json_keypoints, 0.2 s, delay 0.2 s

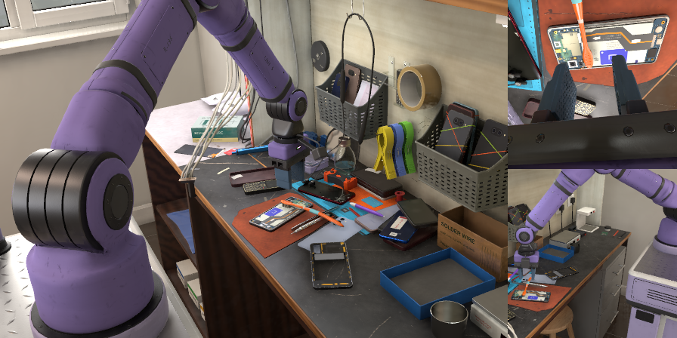R 752 377 96, -1 1 -100, -89 -46 1, 40. Camera 179 -845 746, 33 85 -42, 91 -40 -9
{"arm": {"points": [754.2, 376.6, 216.0, 779.1, 391.3, 95.7, 725.9, 363.3, 96.3]}}

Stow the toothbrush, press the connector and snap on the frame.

{"arm": {"points": [762.9, 380.5, 210.3, 788.8, 393.8, 90.0, 734.1, 368.6, 90.6]}}
